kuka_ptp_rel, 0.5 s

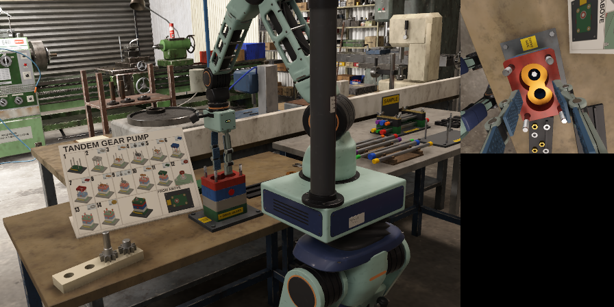R joints -29 22 -24 120 14 41 86, 435 55 176, 0 0 -100, 100 0 0, 53. Torso joints 425. Base. Camera -723 800 608, 80 -54 -27, -57 -82 -5

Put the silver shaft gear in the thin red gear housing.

PTP_REL {A1 -5.76, A2 -6.79, A3 -1.25, A4 -3.28, A5 -5.31, A6 9.23, A7 8.45}
GRIP(54.0)
